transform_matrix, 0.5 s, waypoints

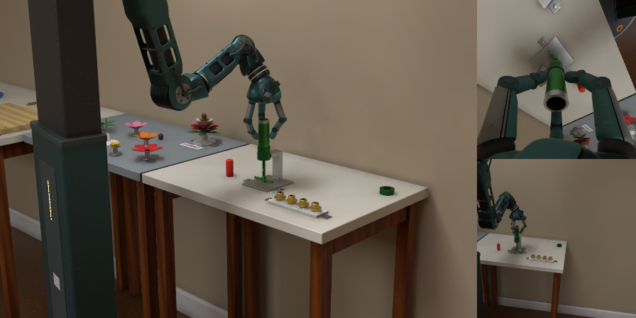R 451 23 156, -1 0 -100, -55 84 0, 33, tips 0 -26 152, 21 12 152, -21 12 152. Base. Camera -654 -1651 663, 50 82 -28, 85 -52 -1
matrix: -0.837 -0.546 -0.008 0.451 -0.546 0.838 0.000 0.023 0.007 0.004 -1.000 0.156; gripper: 0.033; thumb: 0.000 -0.026 0.152; index: 0.021 0.012 0.152; middle: -0.021 0.012 0.152
base: 0.000 0.000 0.000

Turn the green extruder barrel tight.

matrix: -0.187 -0.982 0.000 0.451 -0.982 0.187 -0.003 0.022 0.003 -0.001 -1.000 0.155; gripper: 0.014; thumb: 0.000 -0.021 0.152; index: 0.016 0.009 0.152; middle: -0.017 0.009 0.151
